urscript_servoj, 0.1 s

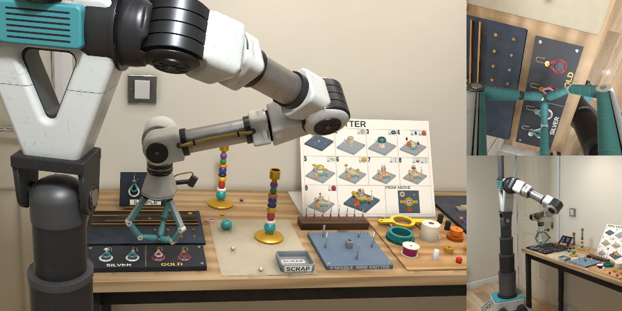R joints 60 47 -115 135 37 -76 -78, 304 -123 33, 6 0 -100, -100 3 -6, 7, tips 0 -10 167, 9 5 167, -9 5 167. Torso joints 521. Base. Camera -911 -409 720, 94 9 -33, 12 -99 7
servoj([1.0393, 0.8272, -2.0105, 2.3554, 0.6407, -1.3286, -1.3625])
rq_move(244)
set_thumb([0.000, -0.010, 0.167])
set_index([0.009, 0.005, 0.167])
set_middle([-0.009, 0.005, 0.167])
set_torso([0.521])
set_base([0.000, 0.000, 0.0000])

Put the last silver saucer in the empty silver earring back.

servoj([1.0116, 0.6689, -2.0008, 2.3084, 0.6484, -1.3837, -1.3170])
rq_move(249)
set_thumb([0.000, -0.009, 0.166])
set_index([0.007, 0.004, 0.166])
set_middle([-0.007, 0.004, 0.166])
set_base([0.000, 0.000, 0.0002])
